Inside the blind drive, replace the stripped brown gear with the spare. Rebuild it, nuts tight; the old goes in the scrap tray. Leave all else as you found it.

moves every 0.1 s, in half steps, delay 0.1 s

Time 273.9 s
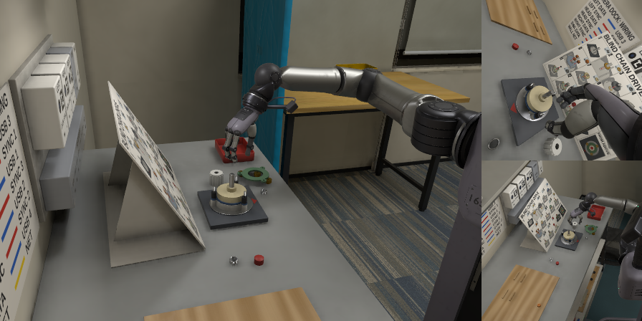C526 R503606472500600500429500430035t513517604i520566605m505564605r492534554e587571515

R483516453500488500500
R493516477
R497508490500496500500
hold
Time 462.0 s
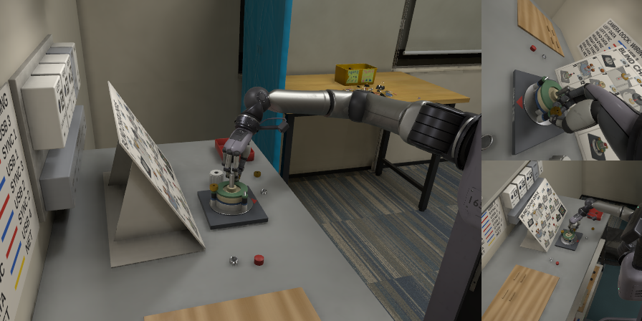C526 R502620473494599491441489420010t512528604i521551605m504550605r492534551e586585514

R503496496499614503500r500500498
R502498495498612501500e513490503
R502498495499614503500
R500498496499618503500r500501498
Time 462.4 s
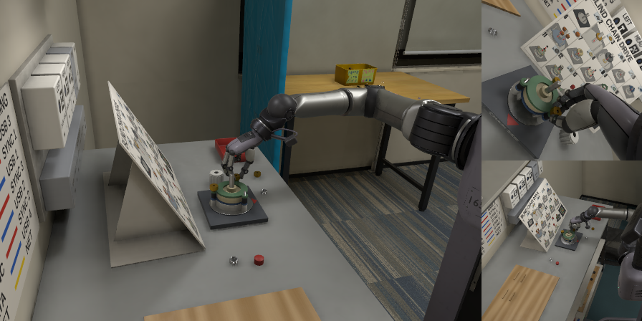C526 R502620473490599497404489476010t512528604i521551605m504550605r492534549e595582516

R500496496501622502500
R498496496501624502500
R498496496501624502500
R498496496504612503500i497489496r500501499
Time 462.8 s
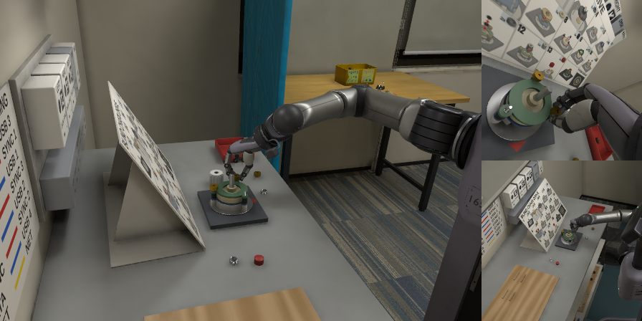C526 R502620473490599505411489545010t512528604i521551605m504550605r492535547e585581514

R498496496503594501500
R499496498503564501500
R500496500502534499500
hold
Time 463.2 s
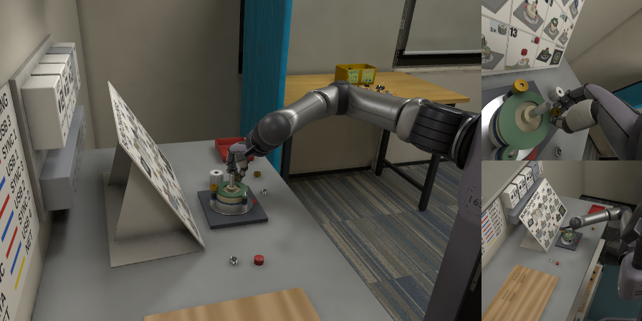C526 R501620472493599510445488583010t512527604i520550605m504550605r492536547e569577506

R502498499500504500500
hold
hold
Rt503519493i498491497m500492496
R502496499502494499500t501509498i499496499m500496499
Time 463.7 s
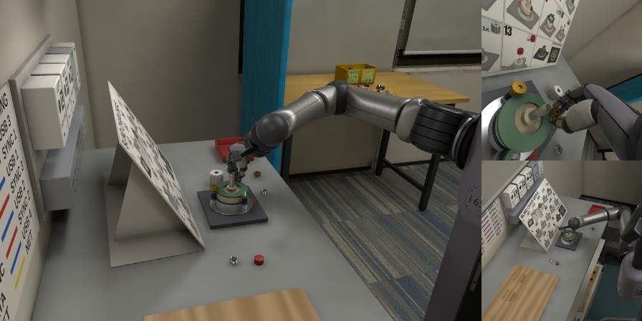C526 R502620472493599510448488585010t512527604i520550605m504550605r492536547e567577505

R502492499502472499500t500499500i500501500m500501500
R503488501500444500500t500498500i500501500m500502500
R503484501500414500500t500497500i500503500m500503500
R503484501500396500500t500497500i500504500m500504500
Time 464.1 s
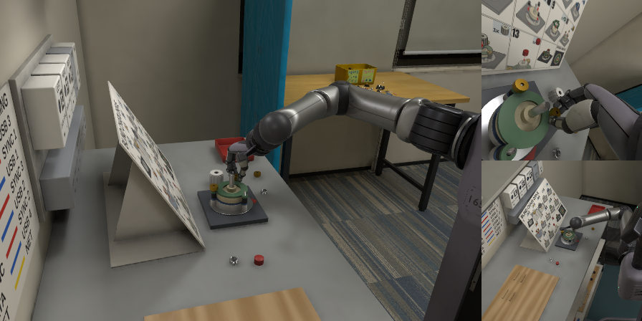C526 R501619473492599510437488577014t512525605i520552605m504551606r492536547e571578507

R503488501500386500500t500495500i500506500m500507500r500499503
R503494501500382500500r500498505
R503496501498380501500m501504500r500498505
R501498502498382501500t501499500r500499505
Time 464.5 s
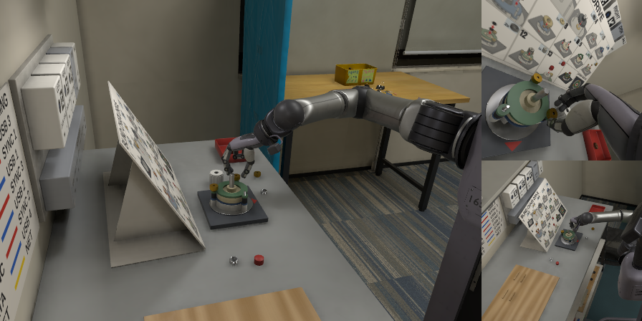C526 R502617473489599503403489523025t512520605i520558605m504558606r492534549e587583514

R499496503496384502500r500500504
R496498502496386502500
R496496500497384504500
R497498499499382503500r500500501
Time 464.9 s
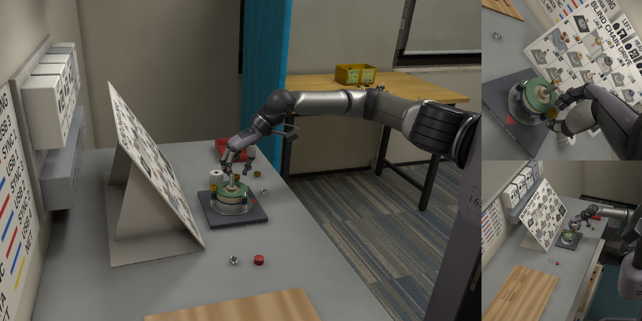C526 R502617473490599495411489456027t513519605i520558605m505559606r492534554e594584516

R497496499499380503500
R496498497498380501500
R498500496498380501500
R498506496498382501500
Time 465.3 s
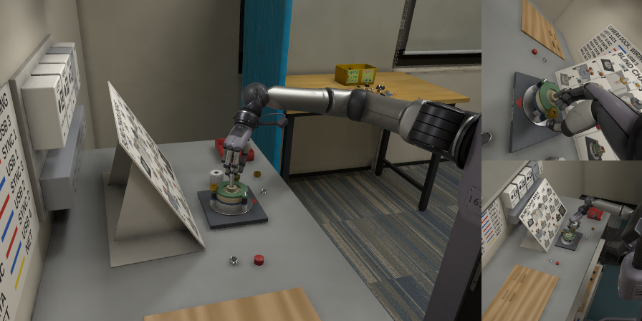C526 R502618473496599489461488409027t513519605i520559605m505559606r492534555e582583513

R498508496498392501500
R498510496500406500500
R498508496501438502500
R501504497501468502500
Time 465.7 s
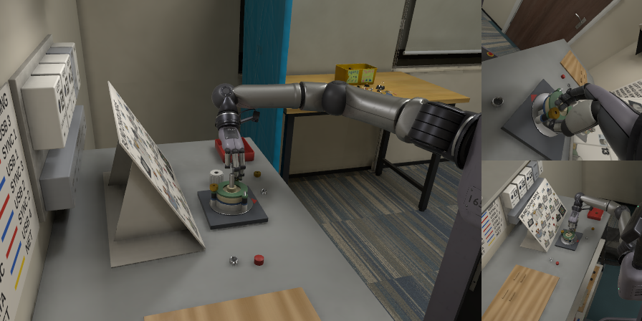C526 R501619473503599487525487404027t513519605i520559605m505559606r492534555e565576503

hold
hold
R502500499502500499500
hold
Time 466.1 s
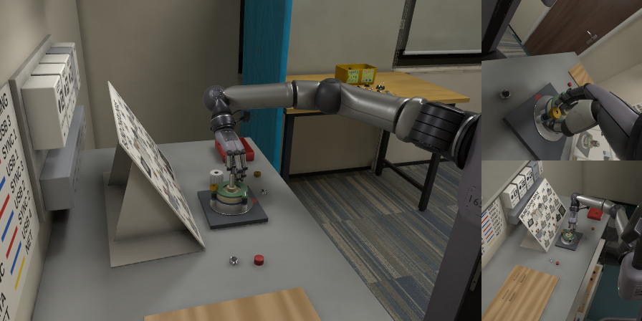C526 R501620473504599488538487408027t513519605i520559605m505559606r492534555e561575500

R502498499
Rt500504500i500496500m500496500
R502498499t500506500i500494500m500494500
R502500499500502500500m500494500
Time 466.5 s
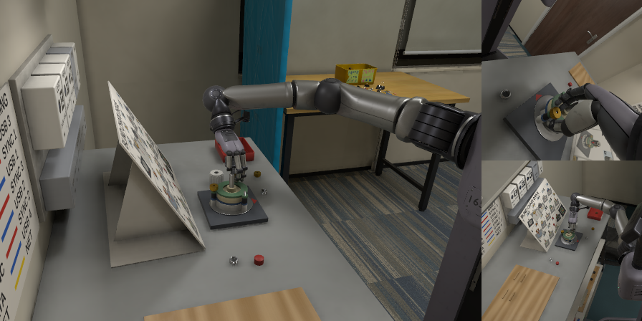C526 R501620473505599488538487408026t513520605i520558606m505558606r492534555e561574500

Rt500505500i500494500m500494500
R502498499500504500500t500505500i500494500m500494500
Rt500500499i500499500m500494500
R500498500500506500500t501507498i499496499m500496498
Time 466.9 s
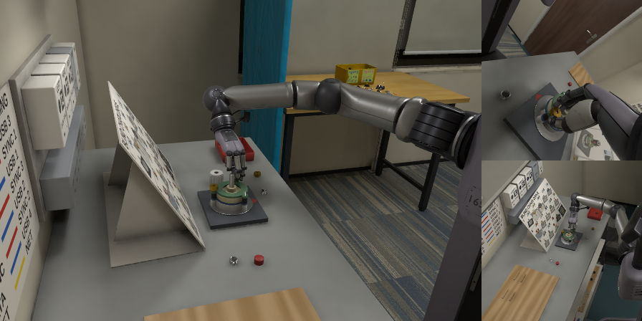C526 R501620473505599488537487408014t513525605i520552606m505552606r492534555e561575500

R500500500500522500500t502516495i498493497m499493496r500500498
R503500501500544500500t502522492i498489496m499490494
R503498501500572500500r500500497
R504498500500596500500t503521492i498488495m500489494
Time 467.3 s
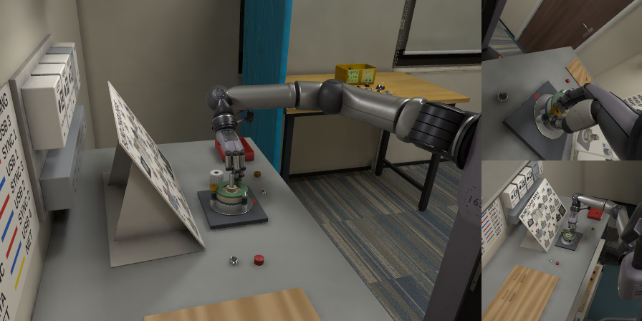C526 R501620473504599488526488404011t512527604i520551606m505550606r492534554e564576502

R504498498500614500500t504520493r500500498
R504498498501620502500r500500498
R504498498499622503500
R504498498499622503500m499489495r500500498
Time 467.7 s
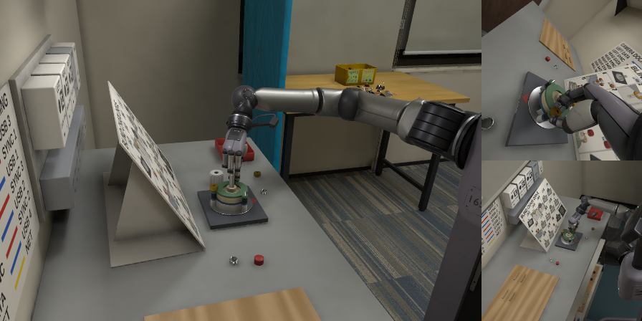C526 R501620473497599489466489407011t511527604i520551605m506551605r492534551e581584512

R504498498498618501500
R503498496498614501500t506520492r500500498
R503498496499612503500e518492504
R503498496499614503500
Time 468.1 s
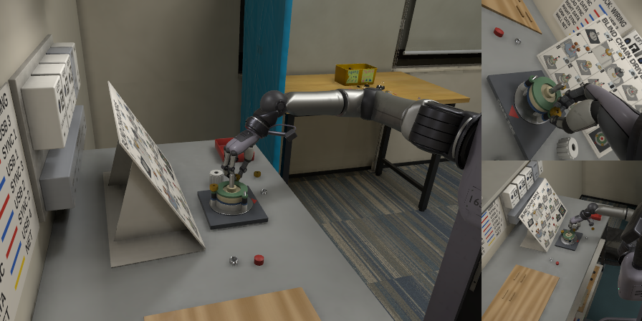C526 R502620473491599494414489451011t510528604i520551605m506551606r492534549e594583516

R500498496499616503500m498487494r500501499
R500498496501620502500
R498496496501622502500
R498496496501622502500t509520493i498488496m501489495r500501499
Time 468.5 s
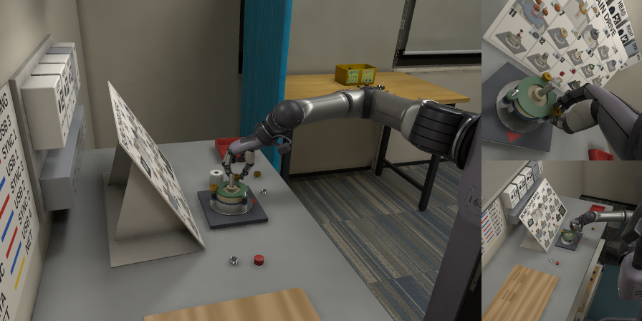C526 R502620473489599501402489516010t510528604i520551605m504550605r492534548e590582515

R497496499501614502500t508516495i498490497m501491496
R500496500503598501500t509519493m501489495
R502496499503568501500t509521492m499488494r500501499
R503496501503538501500
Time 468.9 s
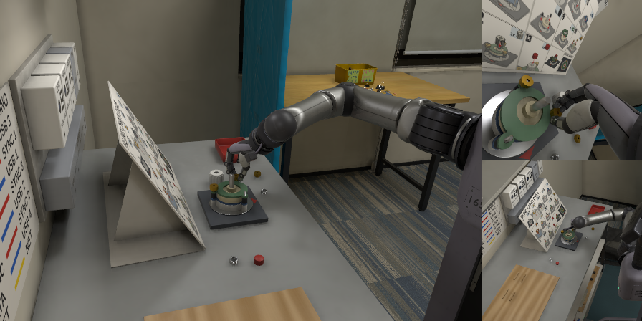C526 R501620472492599508433489574010t510527604i520549605m505550606r492535547e572578508

Rt510521492
hold
hold
R503498501500498500500t508515495i498494498m500492496
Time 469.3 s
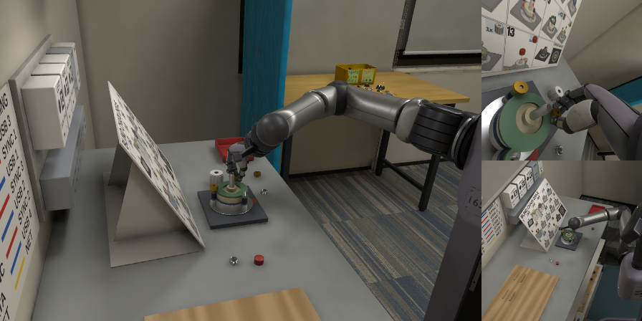C526 R501620472493599511446487583010t509527604i520549605m504550606r492536546e568577505

R503496501500494500500t502504499i499498499m500497499
R504492503500470500500t500499500i500501500m500501500
R504488503500440500500t500498500i500502500m500502500
R505484502500408500500t501497500i500504500m500503500
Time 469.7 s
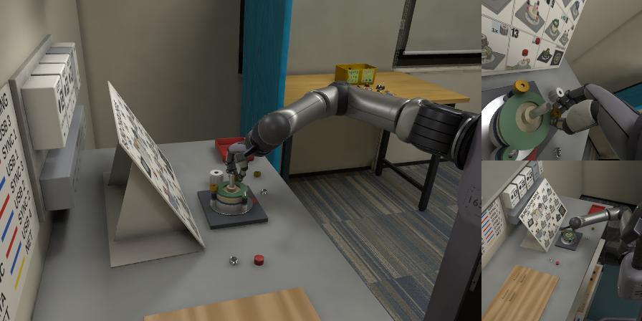C526 R501620472493599510439488578013t508525604i520550605m504551606r492536546e569577506

R505484502500386500500t501497500i500505500m500505500
R503492501500374500500t502494500i500508500m501507500r500499504
R503502501498372501500t503496500i500506500m501505499
R501508502499382503500r500499504
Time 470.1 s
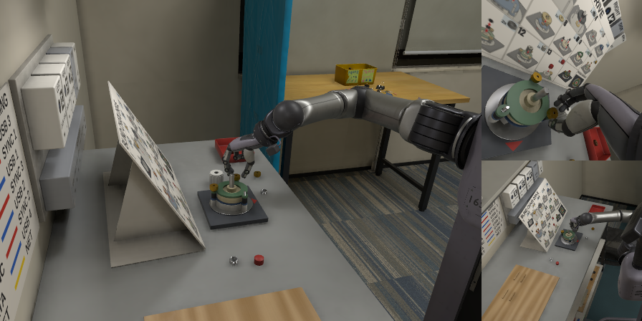C526 R502618473490599503404489525024t510520604i521557605m504557606r492536548e585582514

R501508502498400505500t502500500r500499505
R498504501498434505500
Rr500499504
hold
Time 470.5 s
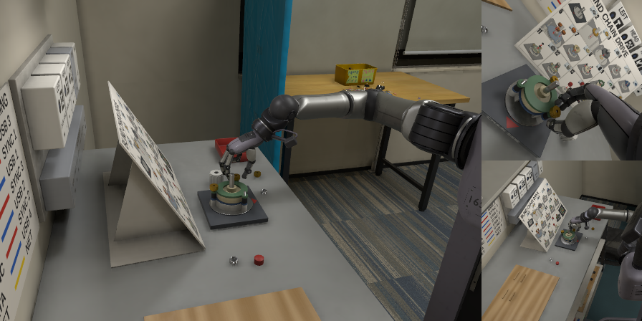C526 R502620473489599497405488473027t512519604i520559605m505559605r492534554e595584516

R501498497m501500500
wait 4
R498498496
hold
hold
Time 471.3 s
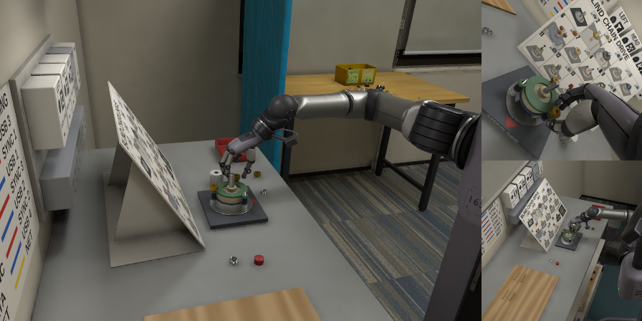C526 R502620473488599496405488471027t513520604i520559605m506559605r492534555e595585516

hold
hold
Rt500504500i499495500m500495500
R502500499500502500500
Rt500504500i500495500m500495500
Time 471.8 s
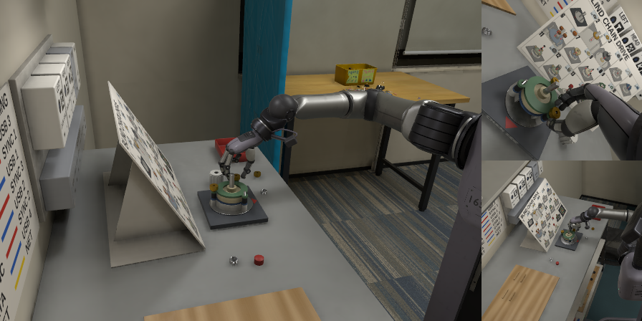C526 R501620473488599496405488471023t513521604i520557605m506557605r492534555e595584516

R502500499500504500500t500504500i500495500m500495500
R501498497i500495500m500495500
R501498497500506500500t500504500i500495500m500495500
R501498497500518500500t500503499i500498499m499498499
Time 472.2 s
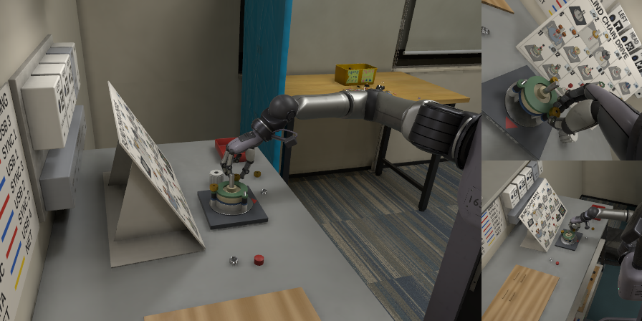C526 R501620473488599496405487473015t513524605i520552606m506552606r492534555e595585516

R503500496500536500500t501512496i499495498m499495497r500500498
R503500496502560499500t502519493i498492496m499492495
R502498495502582499500t503519493i498490496m500491496r500500497
R500498496501594502500t503518493i498489496m500490496
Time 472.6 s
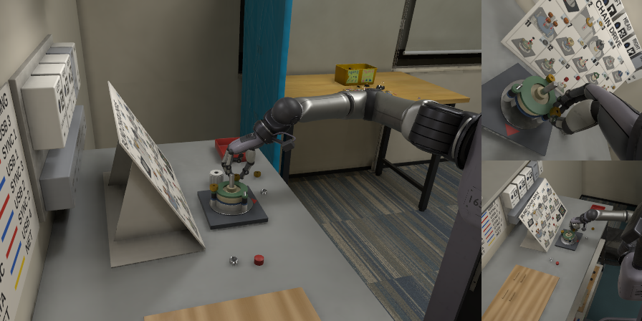C526 R502620473488599499401488496011t511528603i520551605m505551605r492534554e594584516

R498498496501600502500t505518494r500500498
R499498498501600502500m499489495r500500498
R498498496501598502500t509515495i498492497m499491496r500500498
R500496496501588502500t510517494i498491497m499490495r500500498
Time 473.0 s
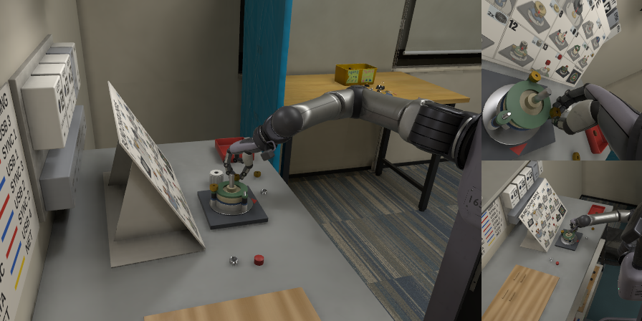C526 R502620473490599506415488551008t507529603i521550605m505549604r492534551e582582513

R499496494501572502500t511518494i497490497m500493497r500500498
R500496496500544500500t513517494r500501498
R500496496500522500500t515517494i497489496
hold
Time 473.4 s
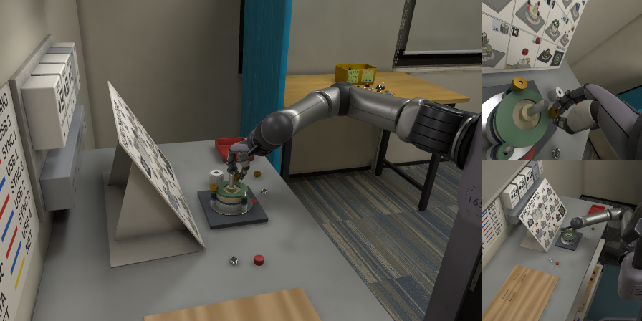C526 R502620473492599511441487580006t506530603i520550605m505547604r492534549e570578507

Ri498488495m499496498r500501499
Rt507518494i498488496m499494498
hold
Rt507510497i499494498m500501500r500500501
R496498493497496499500t507496501i499504500m501511502r500499504
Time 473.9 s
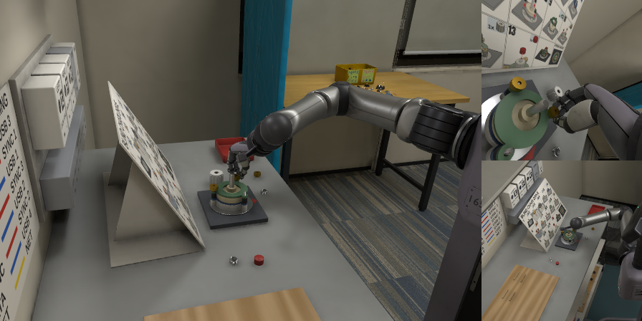C526 R502620473492599511443487581003t506532603i521550606m504543603r492536547e569578506

Rt507486502i500511500m501518502r500498507
R496498493499498498500t507485502i499512500m501518502r500499507
Rt507486501m501511501
R499498498500500500500t502494500i500503500m500504500
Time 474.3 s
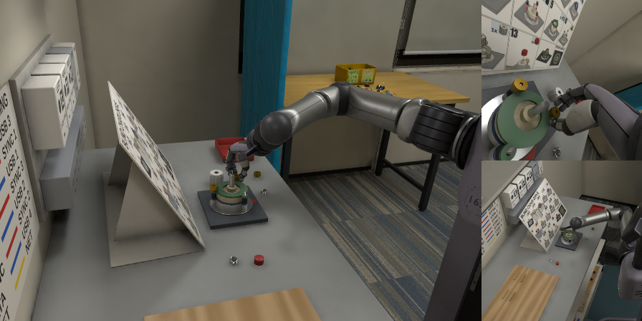C526 R502619472492599510442487580026t511521605i520559606m505559605r492534554e569578506

R502488499
R502476499t499500500m500499500
R502458499t499501500
R503444501500496500500
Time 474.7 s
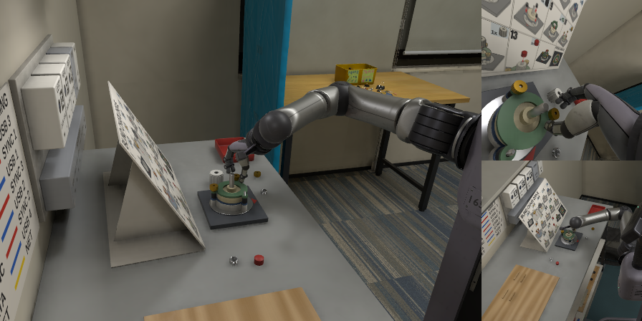C526 R501618472492599510442487580035t513515605i520562606m505563605r492534556e569578506

R506438512500474500500
R514444529500448500500
R525462550500424500500e611542551
R534480568500410500500e643552551
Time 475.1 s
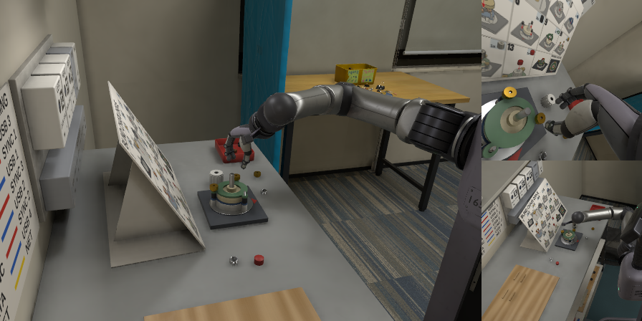C526 R502609474491599509432488572034t513516605i520562606m505562605r492534556e574579509

R537492578500404500500e650552538
R539498581500402500500
R537498582501402502500
R536500580501402502500
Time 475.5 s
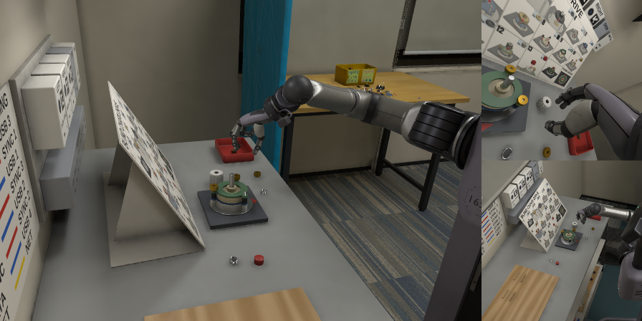C526 R508606487489599503404489526034t513516605i520562606m505562605r492534556e598588516

R533506573502402504500e548534493
R528518564499402503500
R523538554499402503500
R517556543500404500500
